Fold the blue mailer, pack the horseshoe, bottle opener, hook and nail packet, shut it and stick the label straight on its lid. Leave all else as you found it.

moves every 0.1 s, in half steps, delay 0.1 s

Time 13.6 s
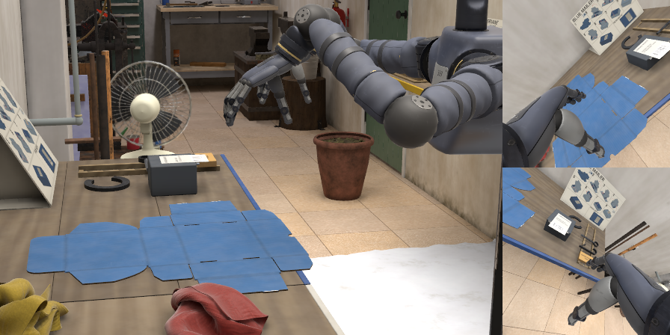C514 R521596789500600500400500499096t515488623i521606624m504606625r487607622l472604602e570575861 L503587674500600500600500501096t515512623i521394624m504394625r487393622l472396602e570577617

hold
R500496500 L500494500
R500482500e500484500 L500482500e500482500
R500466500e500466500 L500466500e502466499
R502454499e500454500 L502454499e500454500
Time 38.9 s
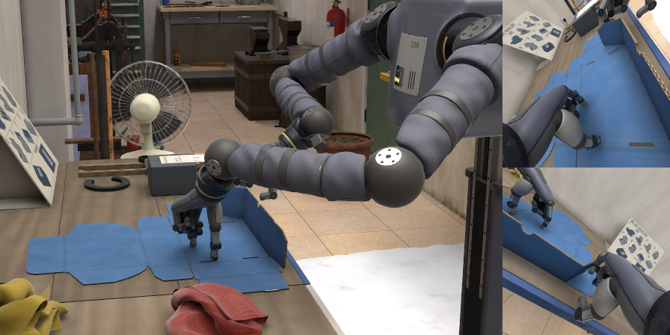C514 R497633688470595494406470483031t516515608i516578608m506544574r490540566l478539560e521584777 L476640630499600500556501417043t516494624i515416625m506457573r491459564l479460558e554590566

R493496452
R499500462500494500500i500501500
R501502476500490500500
hold
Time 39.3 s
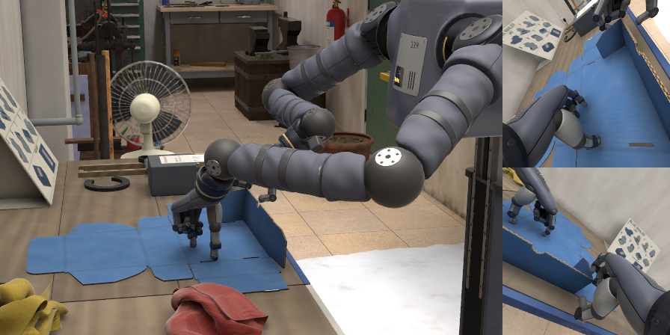C514 R496631680470595496406470486031t516515608i516579608m506544574r490540566l478539560e516591765 L476640630499600500556501417043t515495624i516417625m506457573r491459564l479460558e554590567

hold
R495502489t500501499i500499499m500500501
R494502487501496494500t501509498i501491499
R491504482502492489500t502511499i502488500
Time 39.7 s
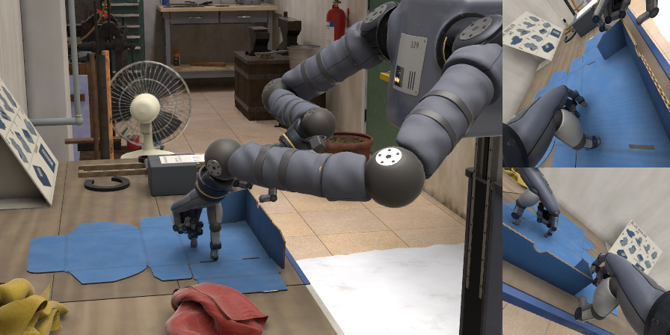C514 R496631679471595495406470485031t516516607i516579608m506543574r490540566l478539560e516591764 L476640630499600500556501417044t515496624i516418625m506457573r491459564l479460558e554590566

R489504476504490481500t501511499
R490504473506488477500t500504500i500497499m500500501
R489506472506486477500t500508496i502489494m500501500r500500498l501500498e480480487
R487510477507488478500t502518492i504481489m500500498r500500497l501500497
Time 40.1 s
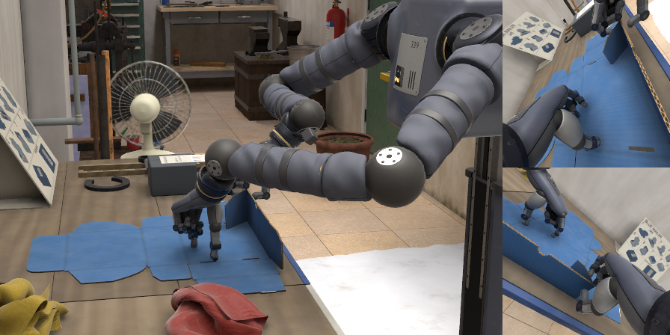C514 R496631676484599496404483478015t517527606i517570608m506543573r490540566l478539560e514588764 L476640630499600500556501417044t514496624i516418625m506457573r491459564l479460558e554590566

R487506484505490482500t503522490i504479488
R488504486503492483500t504521490i503485493m500500497r500500497l501500497
R490504485502494489500t504520490i500496501m500500497r500500497
R493504483501494494500t504518491i500492500l500500498
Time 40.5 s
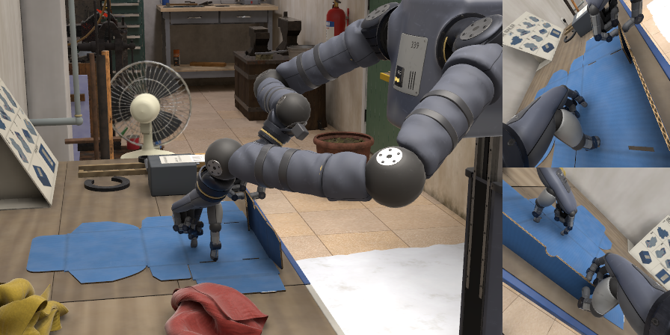C514 R495632674497600499404496471002t516533605i520555601m506544570r490540562l479539556e511585762 L476640630499600500556501417044t514496624i516418625m506457573r491459564l479460558e554590566

R496504483501494497500t504517490i501493500m500500497r500500497l500500498
R497504485t504511494i501492498m500500497l500500498
R498506487500496500500t503507497i500496499r500501497l500501498
Rt502502499i499500500m500500497r500501497l500501498
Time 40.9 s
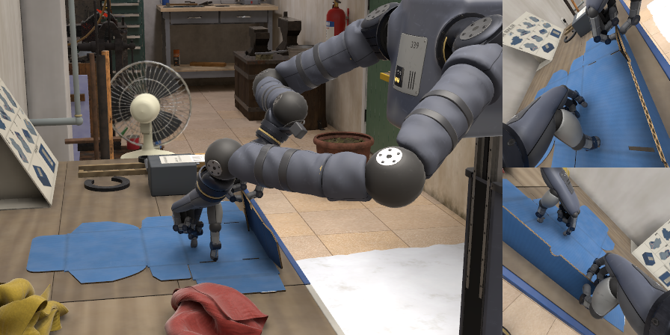C514 R495631673498600500405498469000t517537604i519557606m506544566r490540559l479539554e510584762 L476640630499600500556501417044t514496624i516418625m506457573r491459564l479460558e554590566

Rt502500500i499501501l500501498
Rt501499500i499502501m500500497r500501498
Rm500500499r500501500
R493502500i500500499m500500501
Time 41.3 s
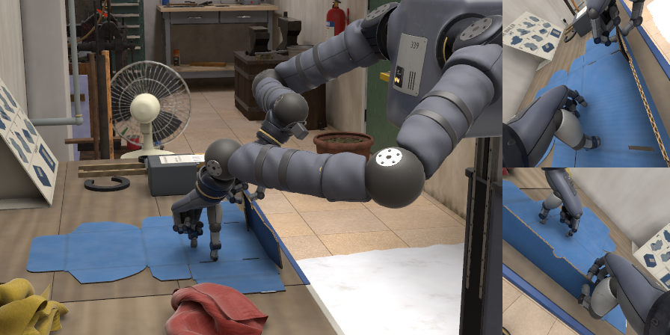C514 R495632672498600499405498468001t518536605i518559607m506545563r490541557l478541551e510585761 L476640630499600500556501417044t514496624i516417625m506457573r491459564l479460558e554590566

R490500499t499500500r500499501l500500501
R489498498t499499500i500501499
R487492499t499497501i500503500
R478466500499494498500t500496500i500505500
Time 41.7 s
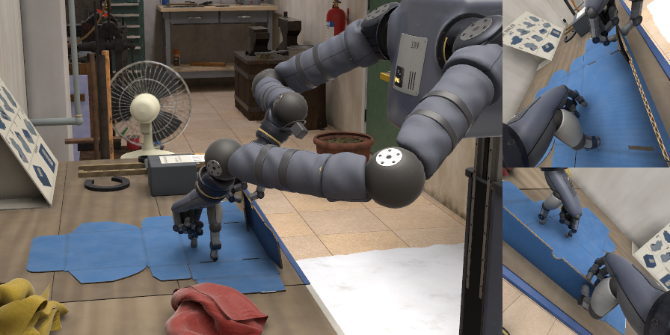C514 R495631671498600500405498468003t518534606i518559606m506544564r491540558l478541552e510584761 L476640630499600500556501417044t514496624i516417625m506457573r491459564l479460558e554590566

R469444501499486498500t498487500i498512501m500499504r500500502l500500502
R466458506500478500500t497482499i498516501m500499507r499501505l500499503
R463484510498472501500t497485501m500499507e505462540
R461500514497466499500t499493500i499507500m500500505r500499504l501498503
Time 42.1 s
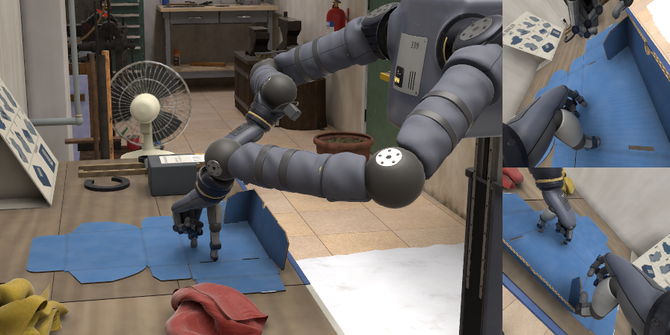C514 R490622672498600499410498457024t516519606i517573607m506543570r490540561l478540555e509579764 L476640630499600500556501417044t514496624i516417625m506457573r491459564l479460558e554590566

R458502513496464501500t500499500m500500503r500499503l501499503
R460504512496462501500r500499503
R458506513498462501500m500500501
R459508515498462501500r500501502l500500502
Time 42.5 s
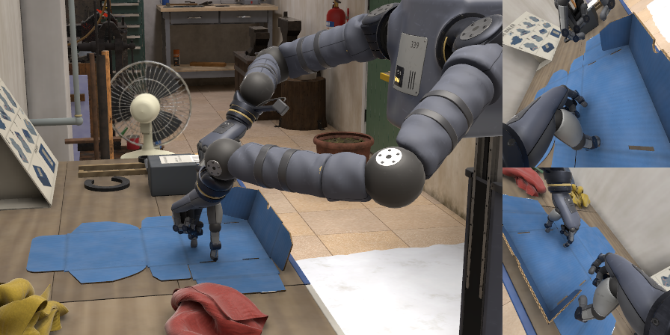C514 R482622675497600496425495434029t516516607i516578607m506543573r490540565l479539558e512572773 L476640630499600500556501417044t514496624i516417625m506457573r491459564l479460558e554590566

R459506515498462501500m500500501
R458504513496462501500
R458504513496462501500
R458506513498464501500
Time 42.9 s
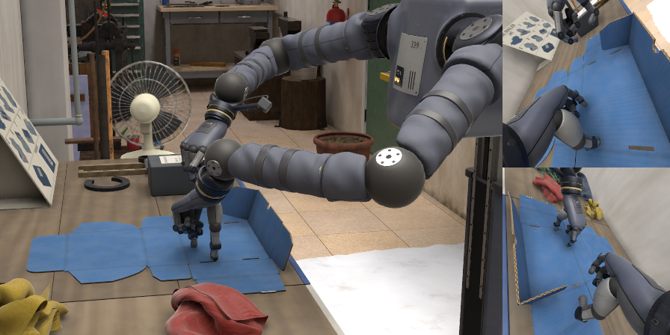C514 R474623679498600493446493416029t516516607i516578607m506543574r490540566l478539559e513567777 L476640630499600500556501417044t514496624i516417625m506457573r491459564l479460558e554590566

R460506512498464501500
R460506512498462501500
R458506513498462501500
R460506512497462502500
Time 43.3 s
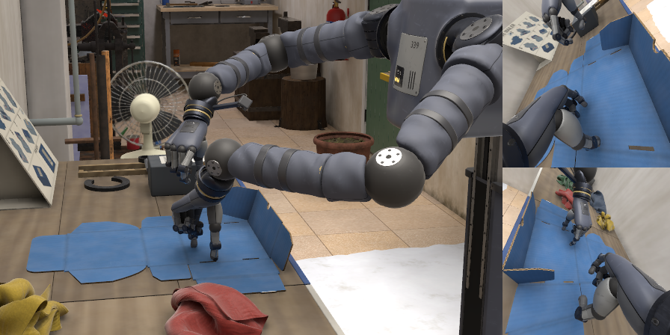C514 R467623682499600492471492405029t516516607i516578607m506543574r490541566l478539559e512565777 L476640630499600500556501417044t514496624i516417625m506457573r491459564l479460558e554590566

R460506512496462501500
R462508511497464499500
R462512508498466501500
R459520507498468501500
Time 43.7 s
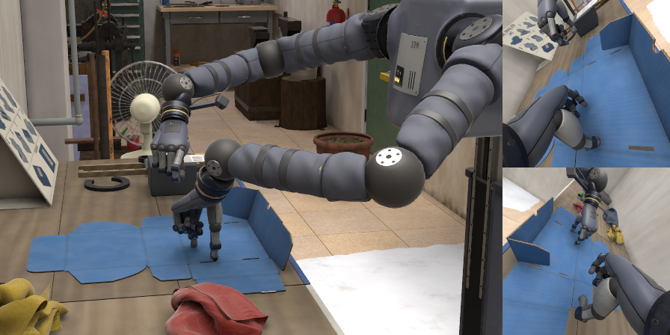C514 R459624684501599489497489401029t516516607i516578607m506543574r490541566l478539559e509568772 L476640630499600500556501417044t514496624i516417625m506457573r491459564l479460558e554590566

R457534504498472501500
R451560498498482501500e480524444
R451582494500490500500e481530434
R464580492e486530442
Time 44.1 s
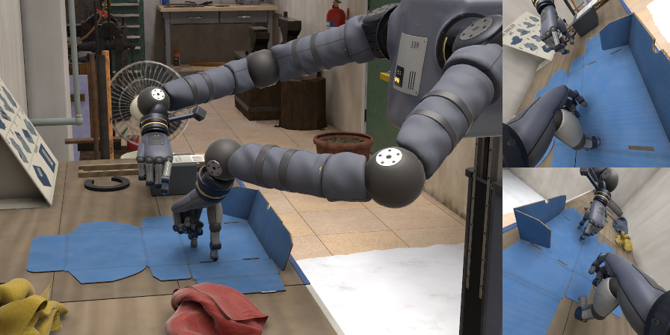C514 R451633685502599487514487402029t516516607i516578607m506543574r490541566l478539559e505573761 L476640630499600500556501417044t514496624i516417625m506457573r491459564l479460558e554590566

R480566492
R490544495
R494524494
R497510492
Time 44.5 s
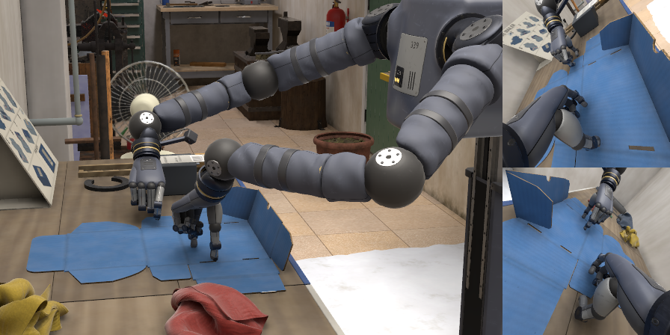C514 R448644684502599488515487402029t516516607i516578607m506543574r490541566l478539559e503578752 L476640630499600500556501417044t514496624i516417625m506457573r491459564l479460558e554590566

R498504489
R498504487
R497504485
hold
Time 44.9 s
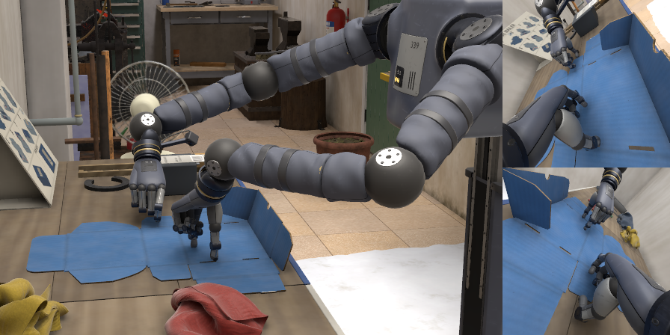C514 R448644682502599488515488402030t516516607i516578607m506543574r490541566l478539559e503579751 L476640630499600500556501417044t514496624i516417625m506457573r491459564l479460558e554590566

R498502489
R499498491
R497494492
R497490492t500502499
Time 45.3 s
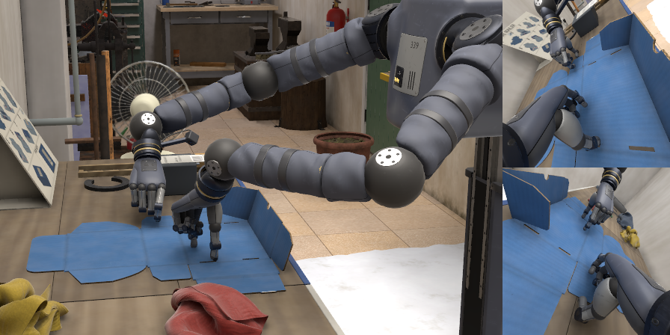C514 R448644682502599488515488402031t516514607i516578607m506543574r490541566l478539559e503579751 L476640630499600500556501417044t514496624i516418625m506457573r491459564l479460558e554590566

R498488489
R500484488t500503499
R499478484
R501468476
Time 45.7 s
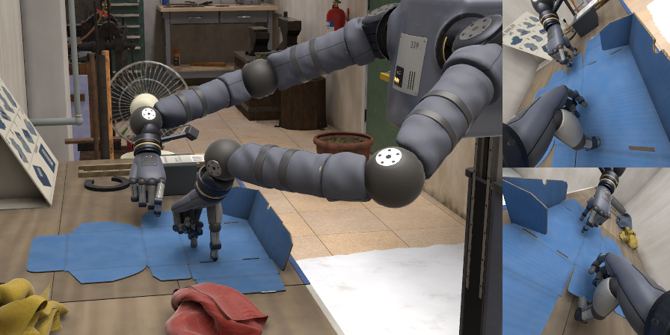C514 R448641681502599488515488402031t516514608i516578607m506543574r490541566l478539559e503577752 L476640630499600500556501417044t514496624i516418625m506457573r491459564l479460558e554590566

R505458463t500504498
R509458448
R512464437t500505498e486478483
R513480429
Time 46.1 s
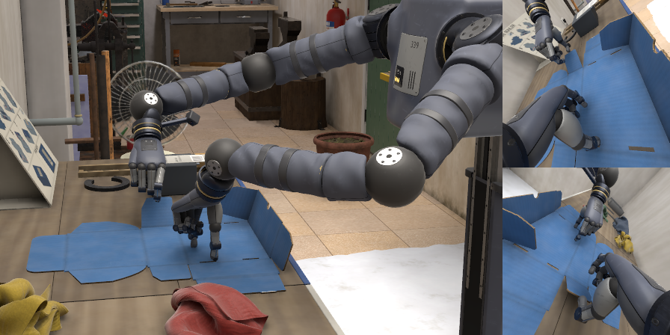C514 R449630676501599488514488402030t516515607i516578607m506543574r490541566l478539559e502574753 L476640630499600500556501417044t514496624i516418625m506457573r491459564l479460558e554590566

R516496425
R514516426498506497500
R511530429496516498500t501498500
R508544435492526498500t501496501
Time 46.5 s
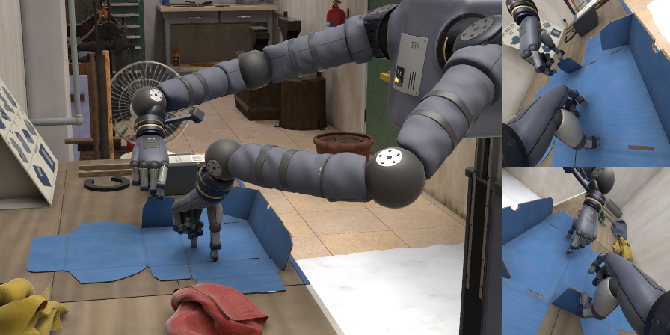C514 R453628660501599487512487402024t515521605i516578607m506543574r490541566l478539559e499572746 L476640630499600500556501417044t514495624i516417625m506457573r491459564l479460558e554590566

R503550446489532498500t501496501
R499548462490526499500t501497501
R498542475494516502500
R497528488t500498500
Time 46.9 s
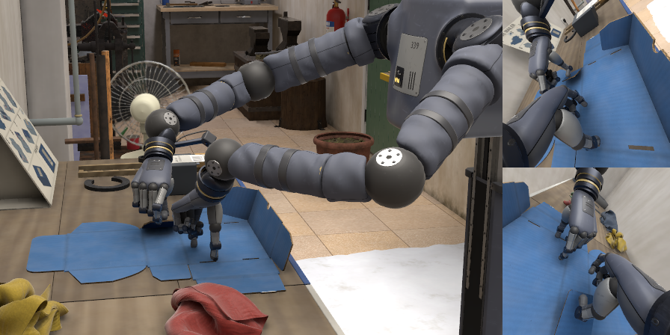C514 R454637650499598481493481402029t516517607i516578607m506543574r490541566l478539559e500577743 L476640630499600500556501417044t514496624i516417625m506457573r491459564l479460558e554590566

R496514493
hold
Rt500499500
hold
hold
R496506501
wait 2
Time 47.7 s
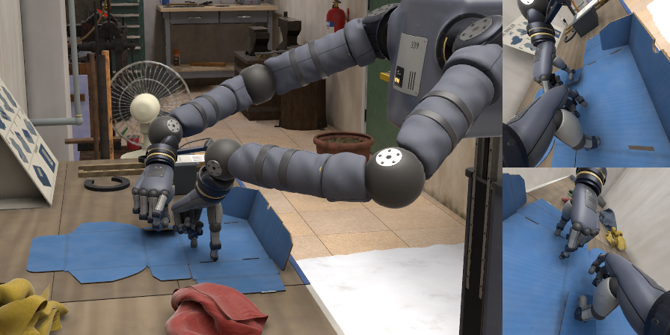C514 R454639649498598481492481402030t516515607i516578607m506543574r490541566l478539559e501579742 L476640630499600500556501417044t514496624i516417625m506457573r491459564l479460558e554590566

R496506498
hold
Rt499500500
hold
R494494499t500501499e495486503
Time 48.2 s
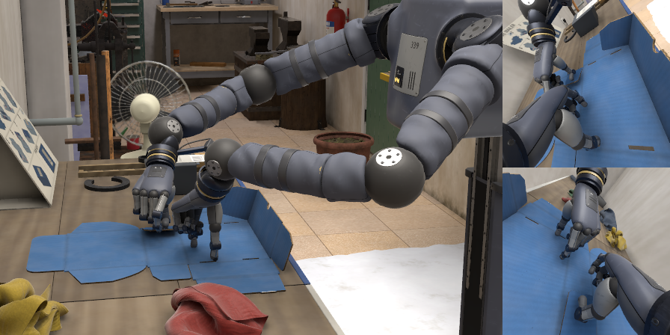C514 R454639649498598481492481402030t516515607i516578607m506543574r490541566l478539559e501579743 L476640630499600500556501417044t514496624i516417625m506457573r491459564l479460558e554590566

R496474501
R498448504
R502430511
R508434531502498499500t500499500
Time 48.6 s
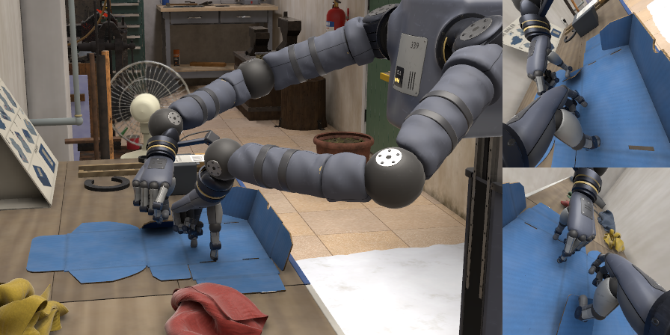C514 R455633650497598481492481402029t516517607i516578607m506543574r490541566l478539559e500575745 L476640630499600500556501417044t514496624i516417625m506456573r491459564l479460558e554590566

R518458564503496498500
R528478590503494498500e523476586
R531486599503492498500
R531488602503492498500
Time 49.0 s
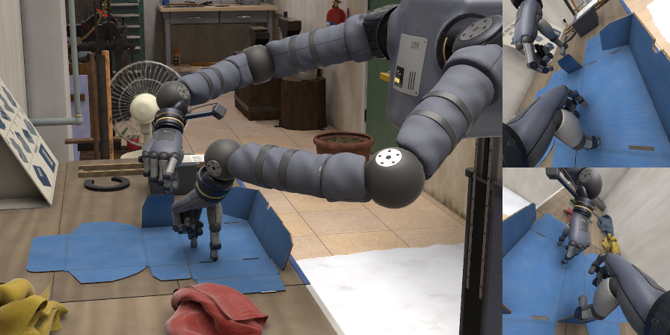C514 R460622662498598483494482402029t516516607i516578607m506543574r490541566l478539559e502569759 L476640630499600500556501417044t514496624i516417625m506457573r491459564l479460558e554590566

R531492602503492498500
R527502600503492498500
R522516596503490498500e546490563
R515536588503490498500e539494549
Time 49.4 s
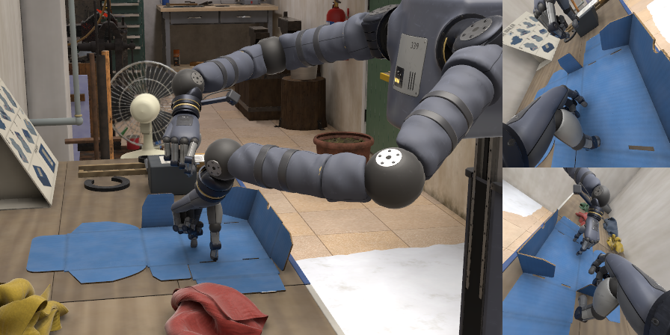C514 R467619684499599485500485401029t516516607i516578607m506543574r490541566l478539559e512566776 L476640630499600500556501417044t514496624i516417625m506457573r491459564l479460558e554590566

R506558582503490498500
R501574578503488498500
R496580574503488498500
R496578560503492498500
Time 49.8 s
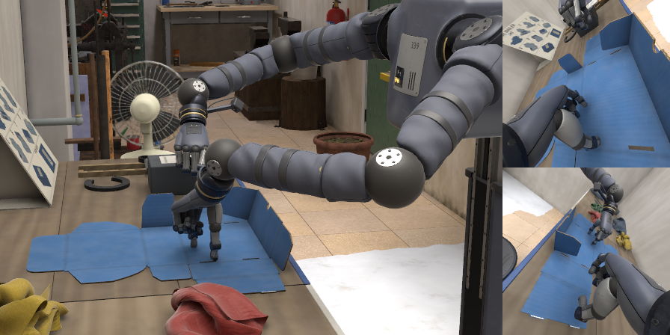C514 R471630702500599486507486401029t516516607i516578607m506543574r490541566l478539559e520567785 L476640630499600500556501417044t514496624i516417625m506457573r491459564l479460558e554590566

R495568532502496499500
R497552509
R496532498
R496516493
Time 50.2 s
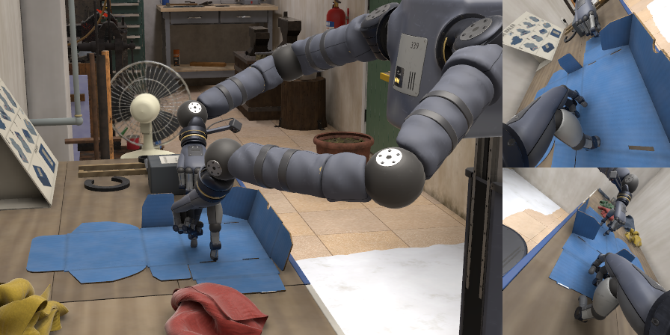C514 R471643711501599487511487401029t516516607i516578607m506543574r490541566l478539559e522572785 L476640630499600500556501417044t514496624i516417625m506457573r491459564l479460558e554590566

R497508488500498500500
R499508484500498500500
R500508481
R499508484
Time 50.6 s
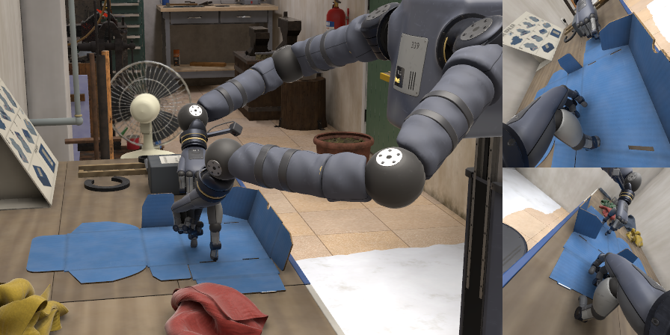C514 R471644709501599488512488401029t516516607i516578607m506543574r490541566l478539559e521573784 L476640630499600500556501417044t514496624i516417625m506457573r491459564l479460558e554590566

R498506489
R497504492
R497498492t500501500
R497494492
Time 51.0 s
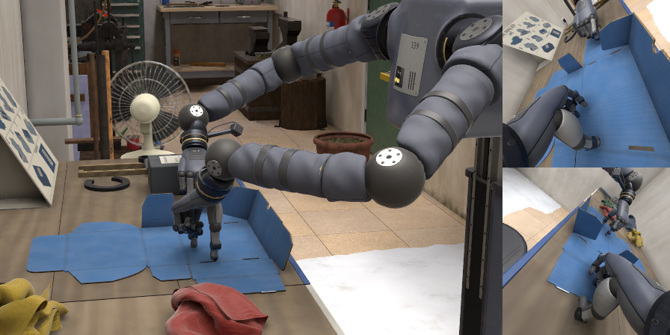C514 R472644708500599488512488401030t516515607i516578607m506543574r490541566l478539559e521573784 L476640630499600500556501417044t514496624i516417625m506457573r491459564l479460558e554590566

R497488492e497488502
R498484489t500502499
R498480487
R500474481t500503498
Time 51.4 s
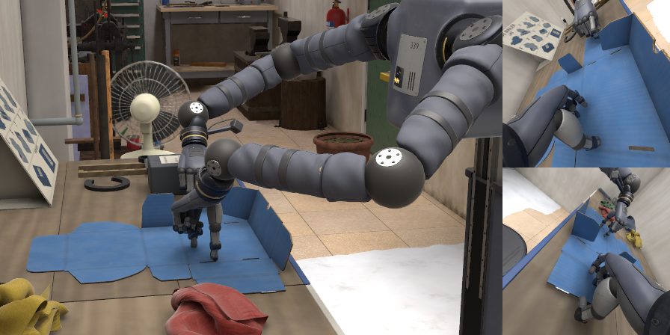C514 R472642708501599488512488401031t516514608i516578607m506543574r490541566l478539559e521571784 L476640630499600500556501417044t514496624i516418625m506457573r491459564l479460558e554590566

R501468473
R504464462t501504498
R507464452t500505498
R508470447t500506497
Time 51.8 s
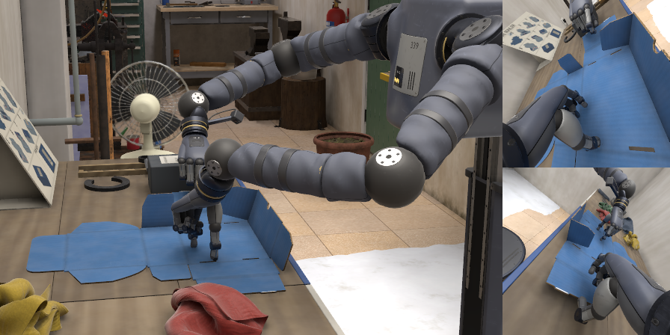C514 R472635706500599488511488401032t516513608i516578607m506543574r490541566l478539559e521568785 L476640630499600500556501417045t514497624i516418625m506457573r491459564l479460558e554590566

R509484448
R506498458t500506497
Rt500504498
Rt500501499
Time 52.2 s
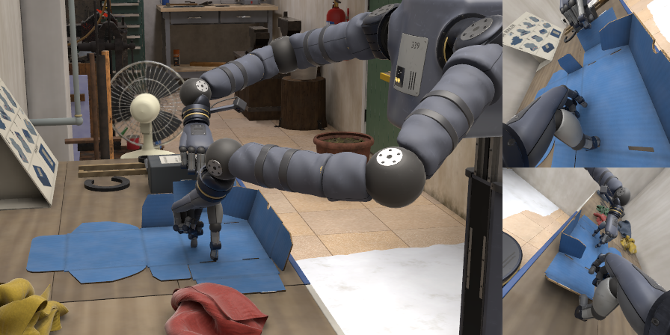C514 R473628698500599489512489401026t516519606i516578607m506543574r490541566l478539559e518567783 L476640630499600500556501417044t513496624i515417625m506457573r491459564l479460558e554590566

Rt500498501
Rt500496501
Rt500495502
Rt500495502
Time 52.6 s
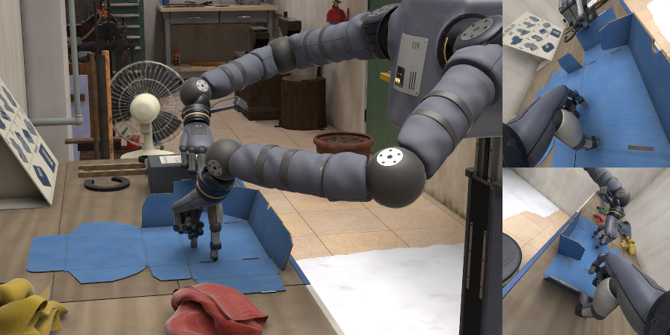C514 R474627697500599488512488401025t516521605i516578607m506543574r490541566l478539559e518567783 L476640630499600500556501417044t513495624i516417625m506457573r491459564l479460558e554590566

Rt499495501
Rt499496501
hold
hold
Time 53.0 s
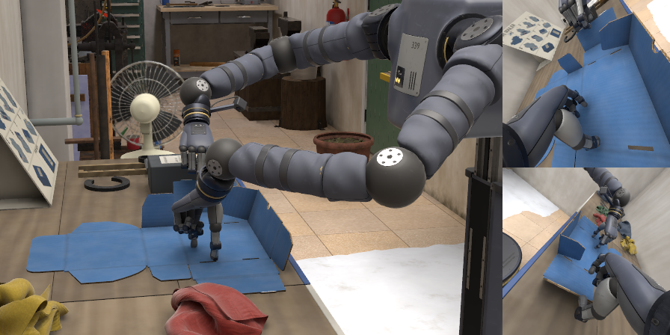C514 R474627698500599488512489401029t516516607i516578607m506543574r490541566l478539559e518567783 L476640630499600500556501417044t513496624i516417625m506457573r491459564l479460558e554590566

hold
Rt500501500
R497516492
R497506495495500496500t500502499
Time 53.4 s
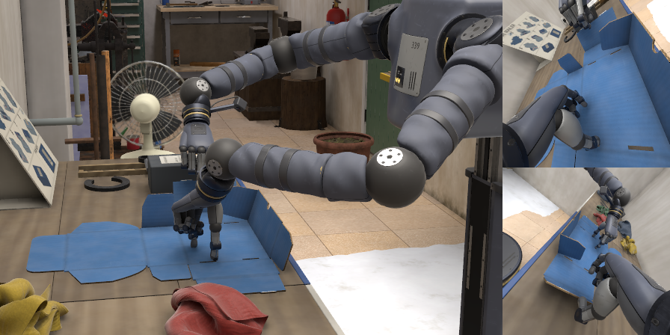C514 R473627698500599489512489401032t516514607i516578607m506543574r490541566l478539559e518567783 L476640630499600500556501417044t513496624i516417625m506457573r491459564l479460558e554590566

R495498503490500495500
R490506525482500495500t500502499
R485522546478500495500t500501500
R483540551476500496500
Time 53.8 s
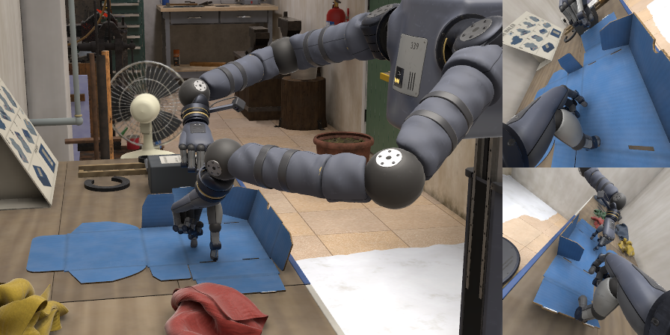C514 R473627700502598482512482402029t516516607i516578607m506543574r490541566l478539559e520568785 L476640630499600500556501417044t514496624i516417625m506457573r491459564l479460558e554590566

R485554543482500498500e515522505
R488564529490500499500e507522496
R492562513
R497542492
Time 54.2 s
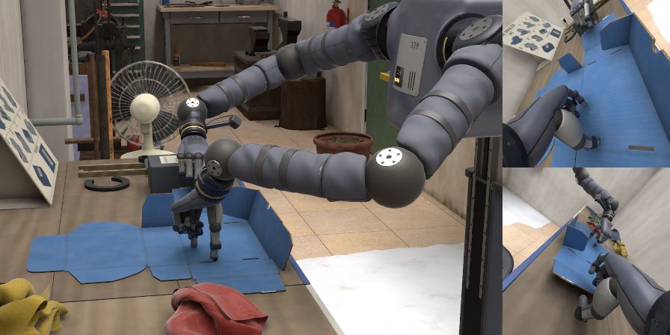C514 R471637709503595469511469406029t516516607i516578607m506543574r490541566l478539559e524572786 L476640630499600500556501417044t514496624i516417625m506457573r491459564l479460558e554590566

R501516476
R502504467
R501496466
R501468468502500499500
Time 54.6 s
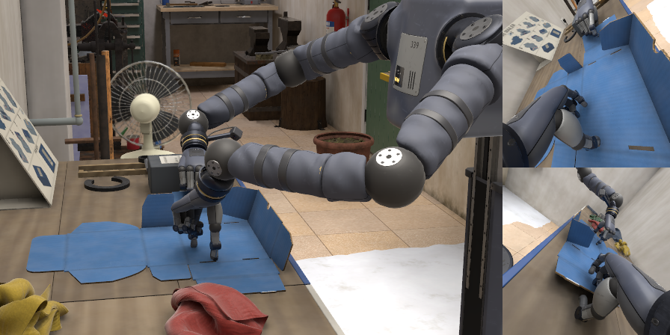C514 R472642705503595469511469406029t516516607i516578607m506543574r490541566l478539559e523575784 L476640630499600500556501417044t514496624i516417625m506457573r491459564l479460558e554590566

R500440471503500498500
R501428466504502499500e490466507
R504432455506500501500e483464499
R505438446507500500500
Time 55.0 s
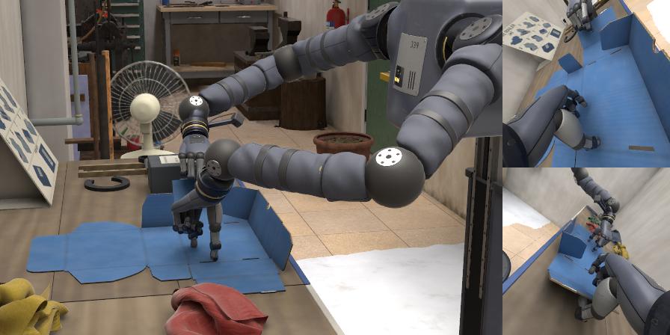C514 R473631699503596471511471405029t516516607i516578607m506543574r490541566l478539559e522571785 L476640630499600500556501417044t514496624i516417625m506457573r491459564l479460558e554590566

R507444441507502500500
R508452435507502500500t500500499
R508460428509500499500
R509470422509500499500
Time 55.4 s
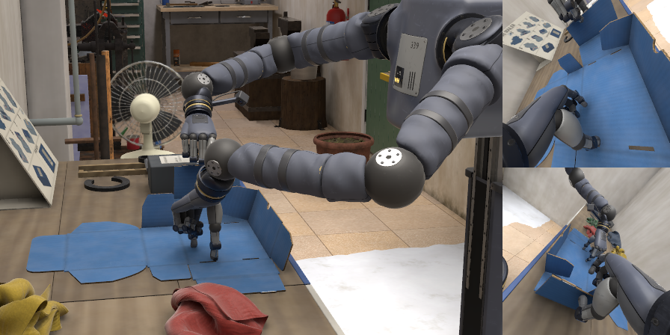C514 R476618687502597476510476403029t516516607i516578607m506543574r490541566l478539559e517566782 L476640630499600500556501417044t514496624i516417625m506457573r491459564l479460558e554590566

R510480420507502500500e459482453
R511492419508502502500
R511502419510500501500
R511512421507500500500t500499500
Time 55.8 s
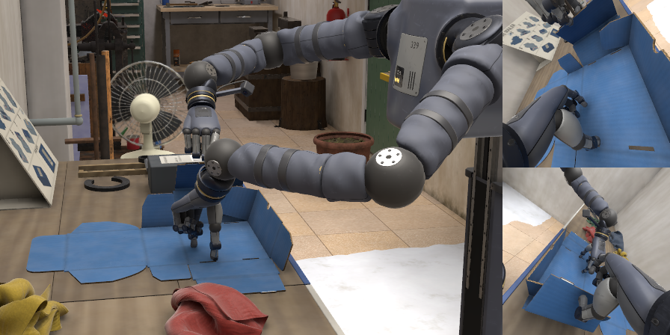C514 R479613670501598483510483402029t516516607i516578607m506543574r490541566l478539559e508562772 L476640630499600500556501417044t514496624i516417625m506457573r491459564l479460558e554590566

R507516433507500500500
R503512460
R496504493500500500500
R486494540496500501500
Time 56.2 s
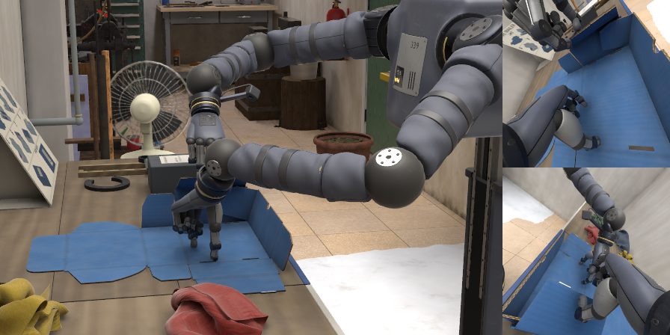C514 R481615657501599488510488401030t516516607i516578607m506543574r490541566l478539559e502563760 L476640630499600500556501417044t514496624i516417625m506457573r491459564l479460558e554590566

R478488576494500499500
R476494595493500497500e542498575
R476502592492500498500e545500569
R480510575492500498500t501500499e540504553
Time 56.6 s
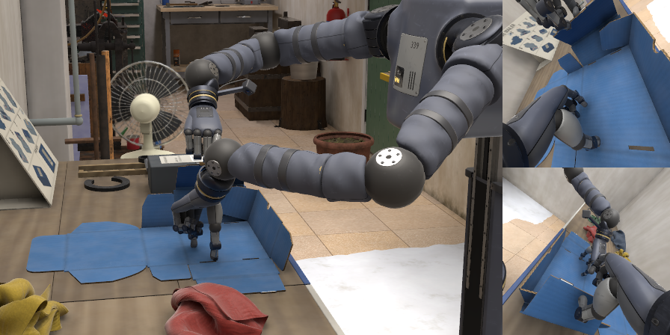C514 R479612671501599484510484402030t516516607i516578607m506543574r490541566l478539559e508562771 L476640630499600500556501417044t514496624i516417625m506457573r491459564l479460558e554590566

R483512554e527502535
R487510528
Rt499500500
R494504499t499500500
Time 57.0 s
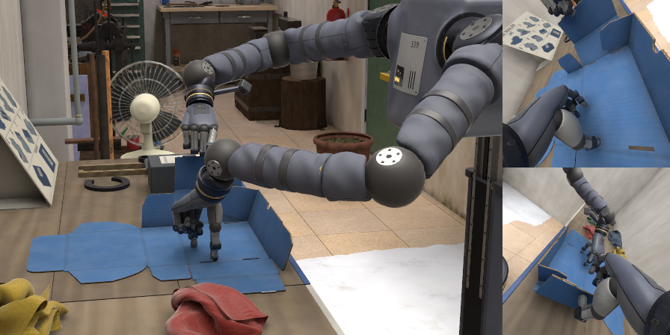C514 R476613683501598480510480402029t517516607i516578607m506543574r490541566l478539559e514563780 L476640630499600500556501417044t514496624i516417625m506457573r491459564l479460558e554590566

hold
R494498502499500498500t499496505i499505507 L504532495
R495480508t500492512i499512517 L503510493
R497462514502502499500t498487516i499513516 L503480493
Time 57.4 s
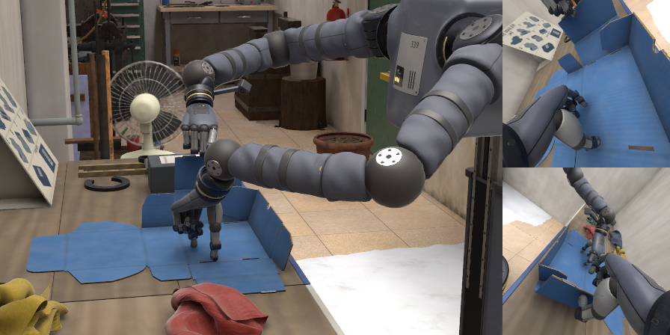C514 R476613683501598480510480403031t516515608i516579609m506543574r490541566l478539559e514563780 L476640630499600500556501417044t514496624i516417625m506457573r491459564l479460558e554590566

R501454509504508499500t500490512 L500438493t500502500i499493500m500500502r499500502l500500502
R506458498506518498500t501494506 L502402492
R512478485509526499500 L511398488m500500501
R512496471511530498500 L520412487501496502500l500501500
